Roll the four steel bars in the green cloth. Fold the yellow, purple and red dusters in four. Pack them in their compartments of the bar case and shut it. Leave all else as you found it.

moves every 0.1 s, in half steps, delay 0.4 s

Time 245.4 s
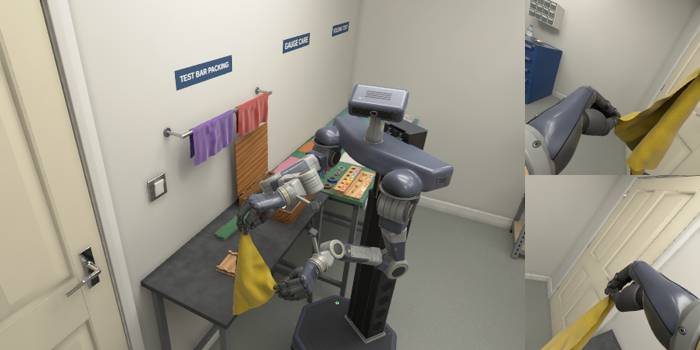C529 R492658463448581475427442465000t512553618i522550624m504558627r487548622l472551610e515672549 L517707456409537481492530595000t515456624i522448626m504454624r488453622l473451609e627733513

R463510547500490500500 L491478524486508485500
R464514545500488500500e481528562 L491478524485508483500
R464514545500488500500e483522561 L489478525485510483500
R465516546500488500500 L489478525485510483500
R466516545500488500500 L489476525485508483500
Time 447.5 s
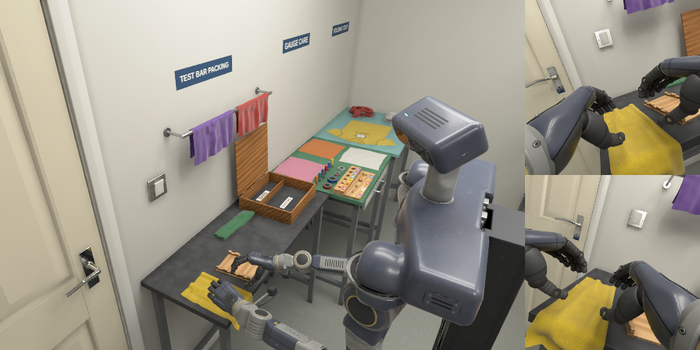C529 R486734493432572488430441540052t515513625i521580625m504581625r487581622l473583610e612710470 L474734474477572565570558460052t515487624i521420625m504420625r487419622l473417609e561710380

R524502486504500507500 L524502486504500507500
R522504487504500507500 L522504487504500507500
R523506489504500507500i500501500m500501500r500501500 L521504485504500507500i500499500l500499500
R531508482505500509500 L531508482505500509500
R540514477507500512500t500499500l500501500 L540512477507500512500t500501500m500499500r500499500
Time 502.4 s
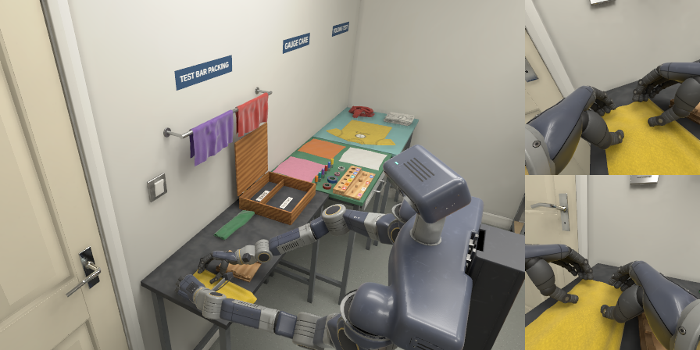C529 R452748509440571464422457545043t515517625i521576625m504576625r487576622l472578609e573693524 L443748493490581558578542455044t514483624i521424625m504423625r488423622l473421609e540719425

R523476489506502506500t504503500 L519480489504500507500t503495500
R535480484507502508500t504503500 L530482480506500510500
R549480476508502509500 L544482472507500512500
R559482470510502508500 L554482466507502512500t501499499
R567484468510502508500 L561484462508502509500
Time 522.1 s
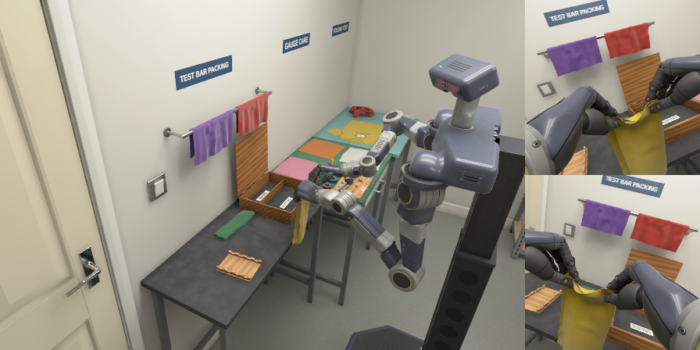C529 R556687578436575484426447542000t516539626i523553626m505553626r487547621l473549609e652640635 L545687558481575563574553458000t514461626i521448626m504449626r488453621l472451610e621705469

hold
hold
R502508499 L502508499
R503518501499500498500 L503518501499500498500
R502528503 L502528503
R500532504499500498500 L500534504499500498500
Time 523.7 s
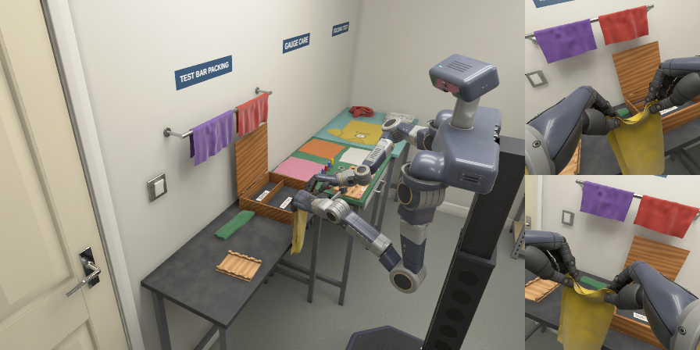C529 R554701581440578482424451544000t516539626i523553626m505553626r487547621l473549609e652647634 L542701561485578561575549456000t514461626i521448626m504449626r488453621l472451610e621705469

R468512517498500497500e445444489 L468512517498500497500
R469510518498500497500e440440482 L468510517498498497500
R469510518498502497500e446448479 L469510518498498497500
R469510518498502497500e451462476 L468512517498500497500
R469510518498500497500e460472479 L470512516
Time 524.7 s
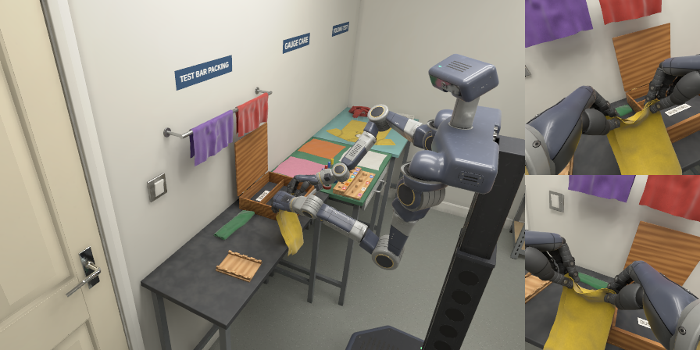C529 R535709592446582479421460546000t516539626i523553626m505553626r487547621l473549609e632630627 L524709571492581557579540454000t514461626i521448626m504449626r488453621l472451610e612702492

R471512517 L470512516
R471514517 L471514517
R472514516 L472514516
R472514516 L471514514
R473514513 L473512513
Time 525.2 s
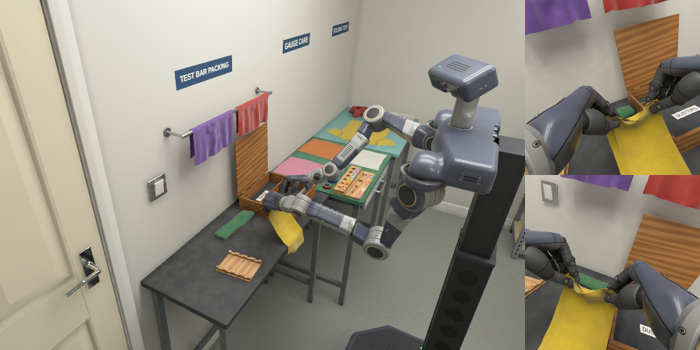C529 R527713597449583478420463546000t516539626i523553626m505553626r487547621l473549609e627631624 L515713577494582556580538454000t514461626i521448626m504449626r488453621l472451610e606699501

R478510513 L476510514
R483508510 L483508510
R488506507 L488506507
R494502501
L499498498
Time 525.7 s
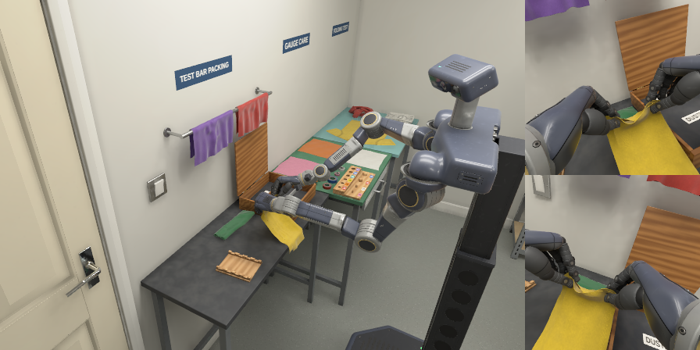C529 R518717602449583478419463546000t516539626i523553626m505553626r487547621l473549609e624637621 L507717581494582556580537454000t514461626i521448626m504449626r488453621l472451610e599695506

hold
hold
L502498499
hold
R506498499 L506498499
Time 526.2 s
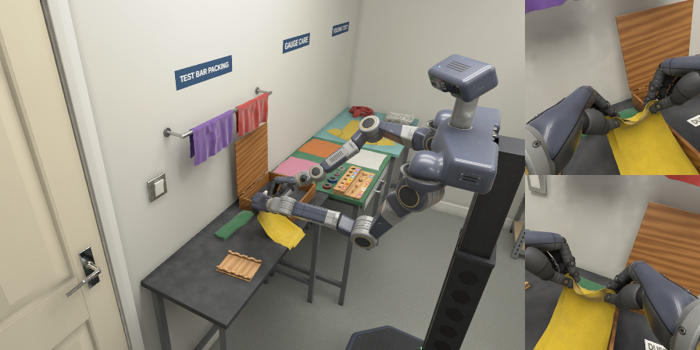C529 R515719603449583478420463546000t516539626i523553626m505553626r487547621l473549609e623641620 L503719583494582556580537454000t514461626i521448626m504449626r488453621l472451610e596694507

R511498496501500502500 L511498496
R519498493 L518500492499500503500
R524498490499500503500 L524500490
R528498488500500504500 L529498490501502502500
R530498487 L530498487502502503500e525510488
R530500484502500503500 L531500486502500503500
R530502484502500503500 L530502484502500503500
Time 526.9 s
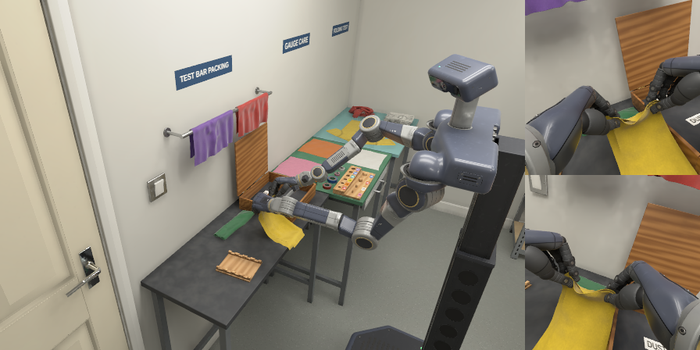C529 R517719603448583478420462546000t516539626i523553626m505553626r487547621l473549609e624640621 L505719583493582556580538454000t514461626i521448626m504449626r488453621l472451610e598695506

R529506483502500503500 L529504483502500503500
R527510482502500503500 L528510484502500503500
R527516482502498503500e523534507 L527516482505500504500
R526518485503500505500e533546509 L528518484505502504500
R525520483503500505500e533554504 L526520485503500505500
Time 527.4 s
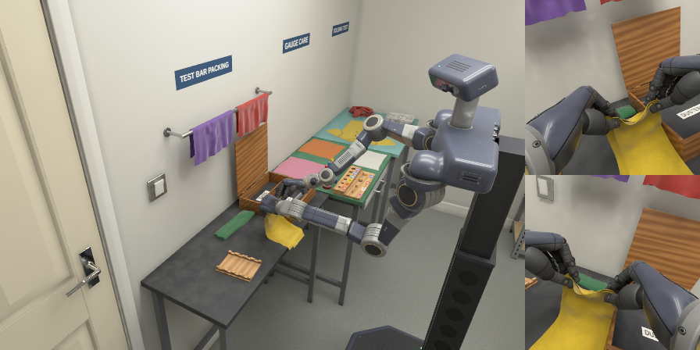C529 R525719600445581479421458546000t516539626i523553626m505553626r487547621l473549609e630642625 L513719579491581557579541454000t514461626i521448626m504449626r488453621l472451610e607700500

R525520483503500505500e531550501 L524522486502500503500
R526522485503500505500e524540497 L524522486502500503500
R524520486503500505500e520538495 L523520484503500505500
R524522486503500505500e529546494 L523520484503500505500
R521522485503500505500e530548492 L523522484503500505500
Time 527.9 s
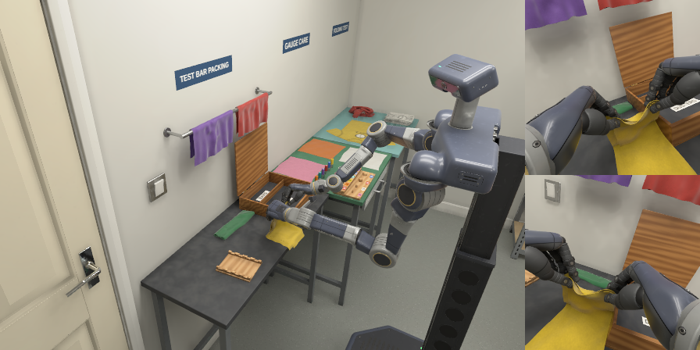C529 R532724595442579481423454544000t516539626i523553626m505553626r487547621l473549609e637653626 L520724575487579560577546455000t514461626i521448626m504449626r488453621l472451610e612703491

R522522487503500505500e523538491 L524522486503500505500
R522522487503500505500e516530491 L522524487504500507500
R522524487502500508500e512526488 L521524488504502507500
R520526486502500508500e509526488 L520524486503500505500
R520526486504500507500 L521524488504500507500
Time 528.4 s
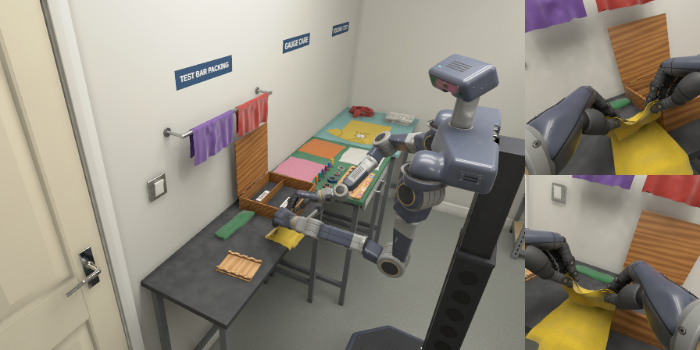C529 R537729592438577483425450543000t516539626i523553626m505553626r487547621l473549609e643662625 L526729572484577561575550456000t514461626i521448626m504449626r488453621l472451610e616705483

R521526488504500507500 L521526488506500506500
R520524491504500507500 L519524489506500506500
R517522490504500507500 L517522490504500507500
R514520492503500505500 L514520492504500507500
R509516492502500503500 L511516491503500505500
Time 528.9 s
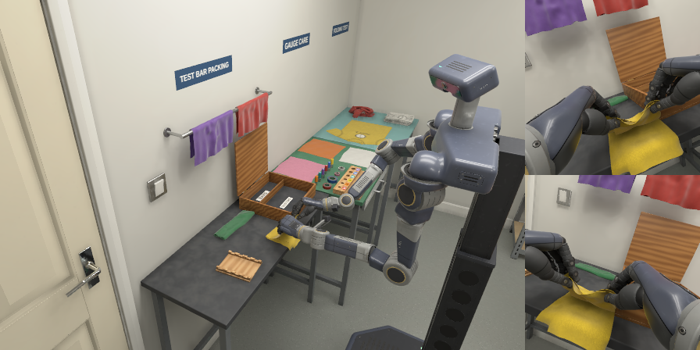C529 R543736589434573485429444542000t516539626i523553626m505553626r487547621l473549609e647670622 L531736569480574564571556458000t514461626i521448626m504449626r488453621l472451610e619705476

R506510494e508514490 L508510493
hold
hold
R502498499
hold
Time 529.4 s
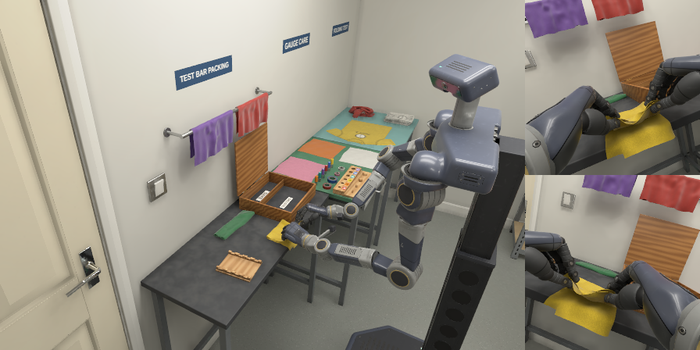C529 R547742587430570488432439540000t516539626i523553626m505553626r487547621l473549609e649676619 L535742566476571567568561460000t514461626i521448626m504449626r488453621l472451610e621705471

R503500498501500502500t503535483i496480491m500490494 L502500499501500502500t504465483i498519491m501509495
R505502497504500502500t504542477i496476488m500487493 L503502498502500503500t506458477i498524488m501511493
R507506496504500502500t504543476 L507506496502500503500t506457476
R509508495503500505500 L508510493503500505500m500512493
R509510492504500507500i497475488m502491495 L509510492503500505500
R509512492504500507500e506518487 L509512492504500507500
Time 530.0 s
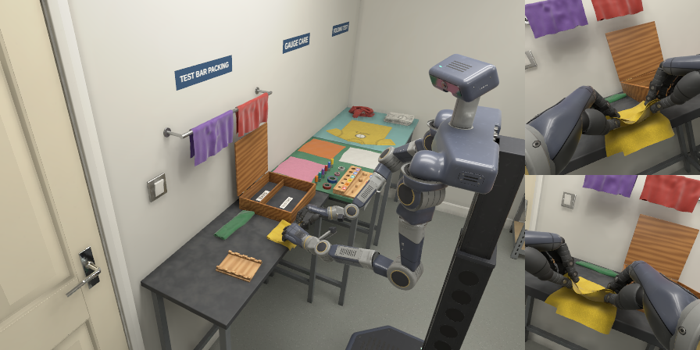C529 R547743587429570488432438540000t516539626i523553626m504553626r487547621l473549609e650676618 L535742566475570567568562460000t514460626i521448626m504449626r488453621l472451610e621705471

R510512494504500507500e511520484 L510514494504500507500
R510512494504500507500e511522484 L510512494504500507500
R509510495504500507500e507518484 L510512494504500507500
R509510495504500507500 L509512495504500507500
R507508496504500507500 L507508496503500505500
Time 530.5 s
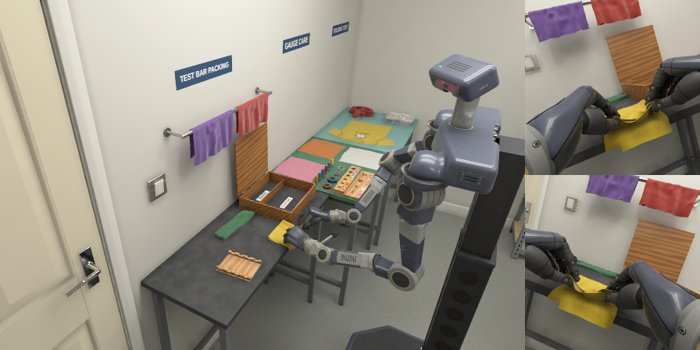C529 R549745586426567490435434537000t515542625i521553627m503549624r487547621l473549609e651680616 L537745565472567569565566462000t515459625i521448626m508448626r488453621l472451610e621705470

R507508496 L504506495502500503500
R505506497501500502500t505537480i498477489m502493496r500501501l500501500 L503504498502500503500t505462480i497522490m497511494r500499501l500499500
Rt502521490i499487494m501499498r500504501l499504501 Lt503478490i499510496m496506496r499495501l499495500
Rt500502497i500499498m500505500r500508500l501506500 L502498499t500497498i499499499m496498499r500492500l500492500
R500498500t499495499i500503499m500507501r500508500l500508500 Lt500504499i499492500m498495499r500492500l500492500
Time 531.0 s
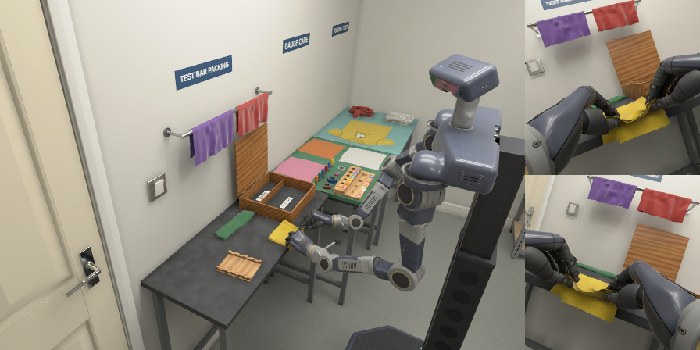C529 R551748585422562493439428535000t515542625i521554627m503549624r487547621l473549609e653684612 L539748564468563571561571464000t515459625i521448626m508448626r488453621l472451610e621705470

Rt499494500i499503499m500507502r500506500l500505500 Lt501505499i499494499m499495500r500494500
Rm500504501l500504500 Lt501505500i500497499m499496500l500497500
R502498499m500501500l500502500 Lt500502500i500500499m499499500
Rt501500500 Li500501500
Rt501498500i500502500m500502500r500503500l500503500 Lt500502500i500499500m500498500r500497500l500497500
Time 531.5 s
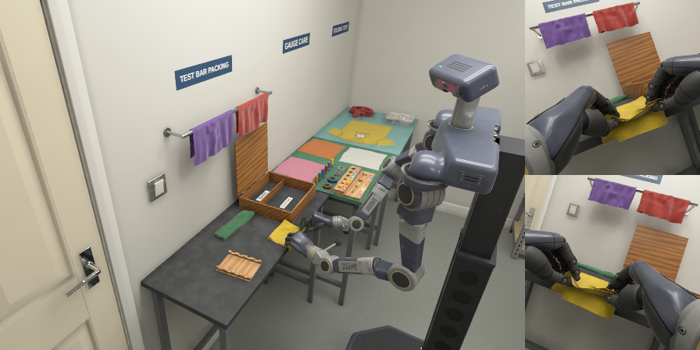C529 R551749584422562493440428534000t515540624i522555625m504554624r487554622l473555609e652685612 L539749564467562571560572465000t514460624i521445626m505446625r488446622l472444609e621705470

R498496501l500503500 L500496500
R498494501t500496500i500505500m500504500r500505500l500505500 L498494501t500504500i500496500m500495500r500495500l500495500
R498494501 L497494502
R498494501t500495500i500505500m500505500r500505500l500505500 L498494501t500505500i500495500m500495500r500495500l500495500
R498494501 L498494501
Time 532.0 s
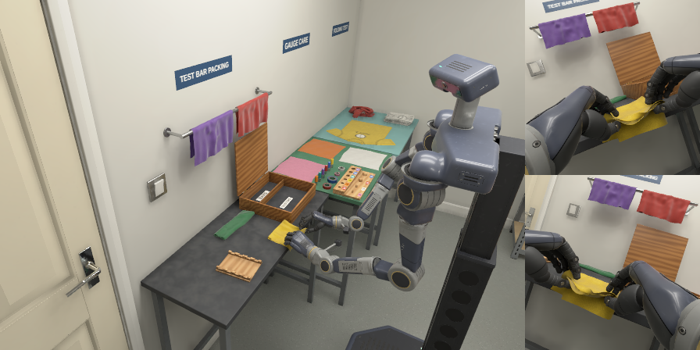C529 R551749584422562493440428534008t515535624i521558625m504559625r487558622l473560609e653684612 L539749564467562571560572465008t515465624i521442625m504442625r487441622l472440609e621705470

R498494501t500495500i500505500m500505500r500505500l500505500 L498494501t500505500i500495500m500495500r500495500l500495500
R497494499 L498494501r500497500
R497494499 L498496501
R498494501 L498496501
R498496501 L498496501
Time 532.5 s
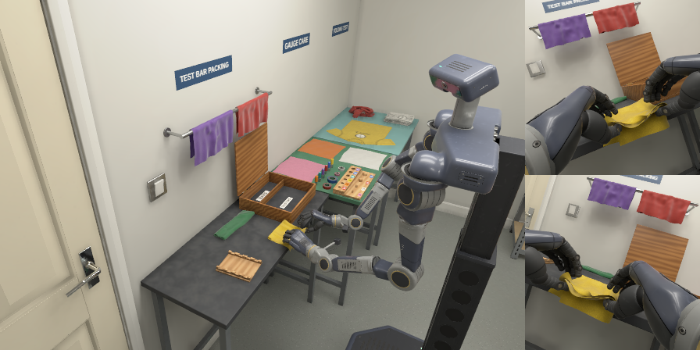C529 R550747585422562493440428534020t515529624i521564625m504565625r487565622l472567609e652684612 L538747565467562571560572465020t515471624i521436625m504435625r487435622l473433610e621705471

L500496500
R503498498 L505498497
R509498495 L510498494
R516498491 L514498492
R518500487 L519500489
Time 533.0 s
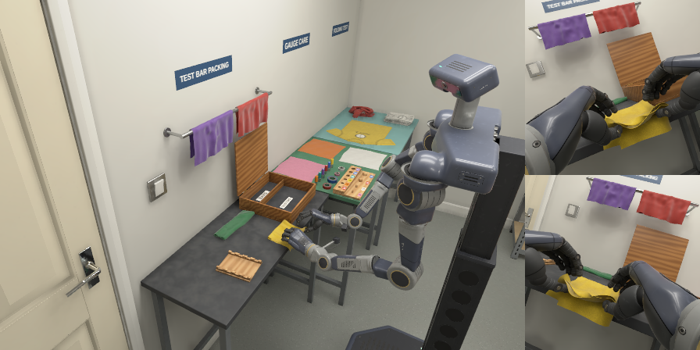C529 R549746586422562493440428534026t515527624i521568625m504567625r487568622l472570609e652684613 L537746565467562571560572465026t515473624i521433625m504432625r487432622l473430610e621705471

R522502487 L522502487
R524502486e508502502 L523502484
R526500485e508500502 L527500482
R528496484e513500502 L529498483
R528494481 L528494484
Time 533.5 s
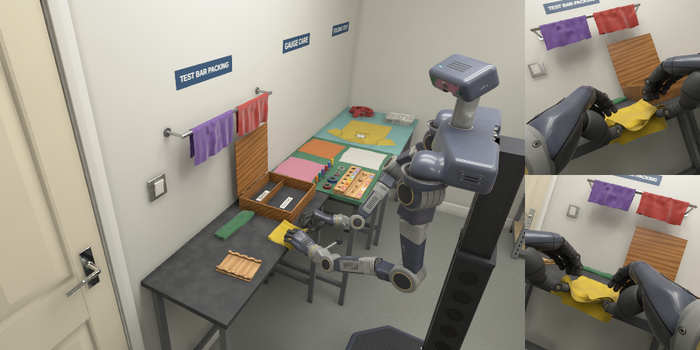C529 R552747584422562493440428534026t515527624i521568625m504567625r487568622l472570609e654684613 L540747563467562571560572465026t515473624i521433625m504432625r487432622l473430610e622705468

R526492485 L527492487
R519492489 L520492491
R510496494 L510496494
hold
hold
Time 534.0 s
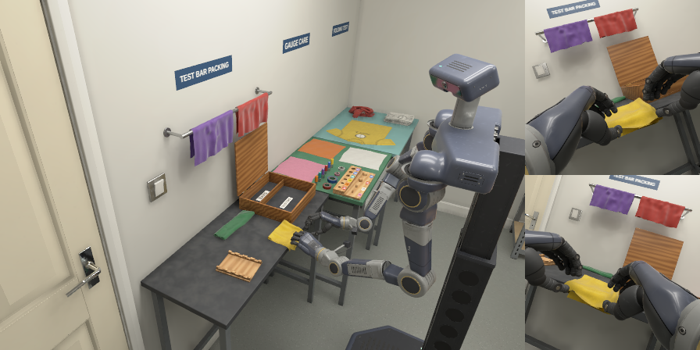C529 R559746580422562493440428534026t515527624i521568625m504567625r487568622l472570609e658684613 L547746559467562571560572465026t515473624i521433625m504432625r487432622l473430610e626704462

hold
Re508506498
Re535520484
Re557532471
Re560536460
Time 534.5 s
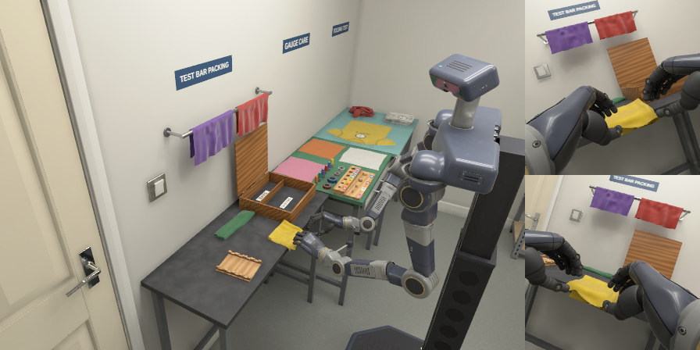C529 R561746579422562493440428534026t515527624i521568625m504567625r487568622l472570609e660684614 L549746558467562571560572465026t515473624i521433625m504432625r487432622l473430610e629703461

Re557534455
Re551532452 L502498499
Re544528449
Re538526445
Re531522447
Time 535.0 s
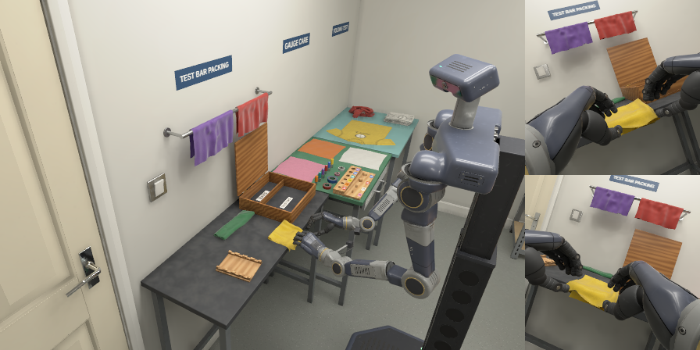C529 R561745579422562493440428534026t515527624i521568625m504567625r487568622l472570609e670690608 L549745558467562571560572465026t515473624i521433625m504432625r487432622l473430610e629703461

Re527520447
Re521518448
Re516514451
Re509508467
hold
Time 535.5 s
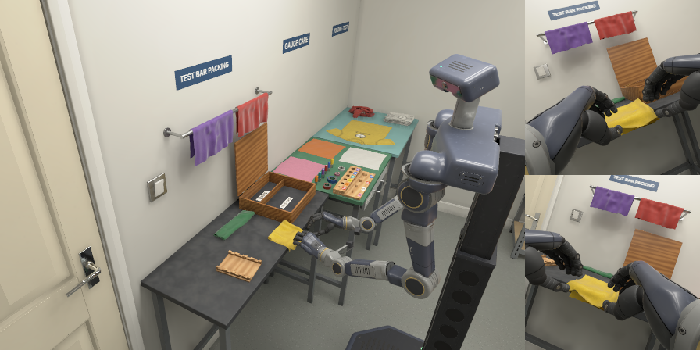C529 R561745579422562493440428534026t515527624i521568625m504567625r487568622l472570609e682698594 L549745558467562571560572465026t515473624i521433625m504432625r487432622l473430610e629703461

hold
hold
hold
R500498500
R499496503503500501500
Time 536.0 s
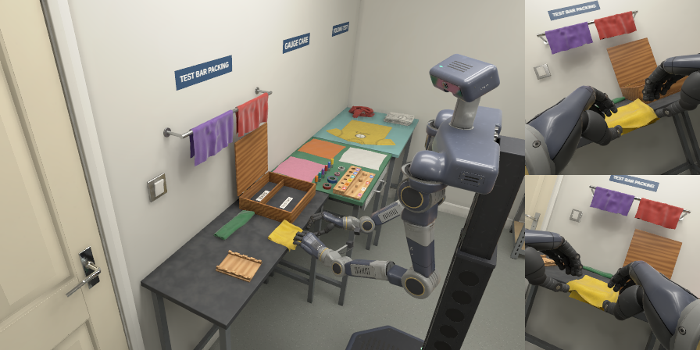C529 R561745579422562493440428534026t515527624i521568625m504567625r487568622l472570609e686701584 L549745558467562571560572465026t515473624i521433625m504432625r487432622l473430610e629703461

R498494504504498500500
R494492506
R492490510504498500500
R492488510506498499500
R489486513508498498500
R485482514508496498500
R483478515509496499500
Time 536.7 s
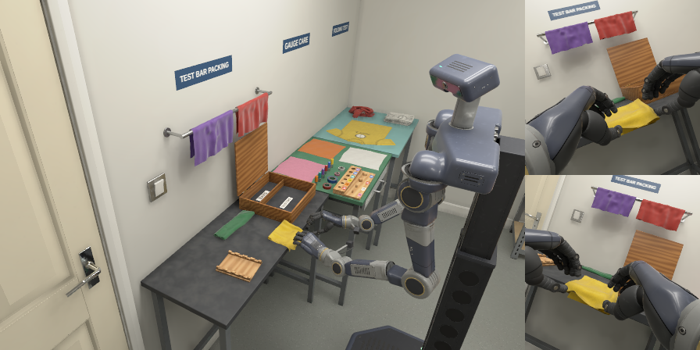C529 R560745580422562493440427533026t515527624i521568625m504567625r487568622l472570609e685701585 L549745558467562571560572465026t515473624i521433625m504432625r487432622l473430610e629703461

R482476517511496498500
R481474518512496497500
R477468520513496499500
R473464521513496499500
R473460521513496499500
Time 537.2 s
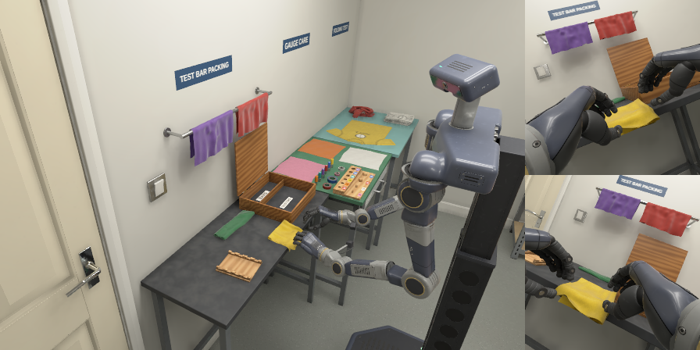C529 R556741584423564496437426525026t515527624i521568625m504567625r487568622l472570609e683700586 L549745558467562571560572465026t515473624i521433625m504432625r487432622l473430610e629703461

R471454522514496501500
R469448523516496500500
R467444522516496500500
R466440520517498502500
R465434519517498502500
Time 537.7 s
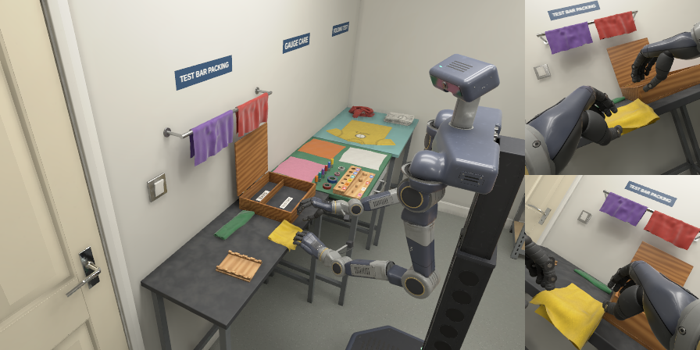C529 R549732589425566500435425514026t515527624i521568625m504567625r487568622l472570609e679700590 L549745558467562571560572465026t515473624i521433625m504432625r487432622l473430610e629703461

R463428517517498502500
R466422518517500502500
R467418515517500502500
R468416512515500503500
R469410511515500505500
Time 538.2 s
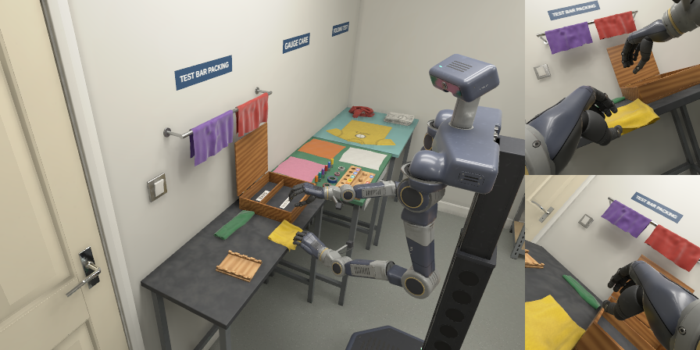C529 R539717596424565508435424500026t515527624i521568625m504567625r487568622l472570609e672699594 L549745558467562571560572465026t515473624i521433625m504432625r487432622l473430610e629703461

R474408511515502505500
R477406509514504504500e453496491
R482406506511504503500e450498483
R486408504509504504500e451496480
R491410505508506505500e450494478
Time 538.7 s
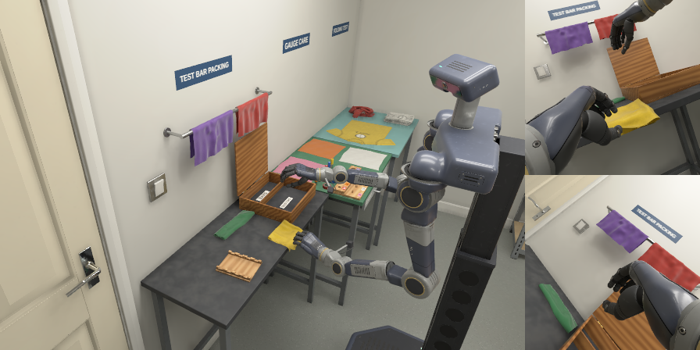C529 R529694601423562517436424488026t515527624i521568625m504567625r487568622l472570609e661698595 L549745558467562571560572465026t515473624i521433625m504432625r487432622l473430610e629703461

R498414504505506504500e453494475
R502418503501506502500e452492470
R506424503498508501500e452492466
R512432505498508501500e453492460
R516436507497508502500e454490457
